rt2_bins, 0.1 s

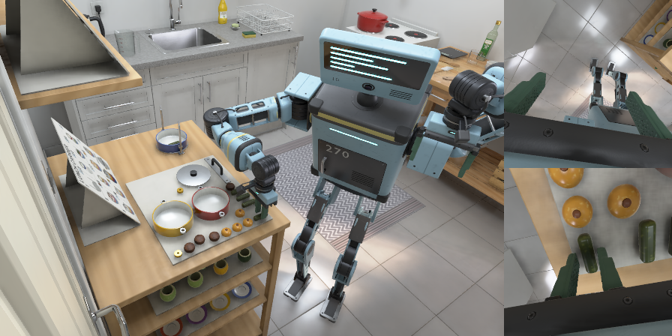R 406 -197 38, 0 0 -100, -40 -91 -1, 26. L 341 266 434, 0 0 -100, 0 -100 0, 110. Base. Camera 1240 226 970, -69 -39 -62, -53 84 6

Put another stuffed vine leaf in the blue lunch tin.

0 128 127 124 128 128 128 194 128 128 128 128 128 128 0 128 128 128
